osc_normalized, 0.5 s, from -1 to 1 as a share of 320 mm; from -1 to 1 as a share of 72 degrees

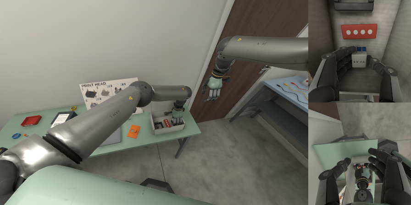R 668 -220 264, 0 1 -100, -93 -38 -1, 44, tips 0 -32 145, 23 30 147, 0 30 147, -23 30 147. L 599 -56 34, -1 0 -100, 92 39 0, 31, tips 0 24 144, 23 -18 145, 0 -25 146, -23 -24 146. Base. Camera 135 13 720, 66 13 -74, 20 -98 0

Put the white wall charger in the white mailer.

[0.000, 0.001, 0.000, 0.000, 0.000, 0.000, 0.30, 0.000, 0.000, 0.000, 0.000, 0.000, 0.000, 0.000, 0.000, 0.000, 0.000, 0.000, 0.000, 0.000, 0.000, -0.001, 0.000, 0.000, 0.000, 0.43, 0.000, 0.040, 0.011, 0.000, -0.009, 0.001, 0.000, -0.041, 0.009, 0.000, -0.028, 0.007, 0.000, 0.000, 0.000]
